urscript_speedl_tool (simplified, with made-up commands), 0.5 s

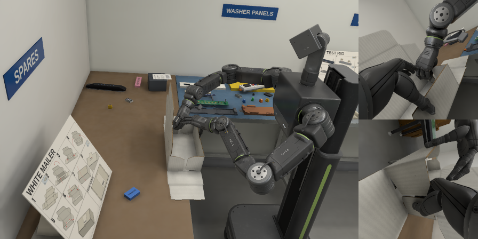R 52 868 1381, -59 81 -5, 9 0 -100, 0, tips 13 35 102, 18 46 103, 6 44 103, -10 64 102, -23 65 91. L 128 818 1308, -36 85 40, 73 52 -44, 81, tips 13 12 103, 18 -89 104, 3 -90 105, -11 -90 102, -23 -87 86. Base. Camera 1709, 4 51 86, 100 -8 0

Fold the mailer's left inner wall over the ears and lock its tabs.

right: speedl(in_tool([0.001, 0.000, -0.001, 0.00, -0.48, 0.01]), a=5)
right: rq_move(255)
right: set_thumb([0.000, 0.000, 0.000])
right: set_index([0.000, 0.000, 0.000])
right: set_middle([-0.002, -0.003, -0.007])
right: set_ring([0.000, 0.000, 0.000])
right: set_little([0.000, 0.000, 0.000])
left: speedl(in_tool([-0.002, -0.002, 0.001, 0.00, 0.00, 0.00]), a=5)
left: rq_move(0)
left: set_thumb([-0.001, -0.002, 0.001])
left: set_index([0.000, 0.000, 0.000])
left: set_middle([0.000, 0.000, 0.000])
left: set_ring([0.000, 0.000, 0.000])
left: set_little([0.000, 0.000, 0.000])
set_base([0.000, 0.000, 0.000])
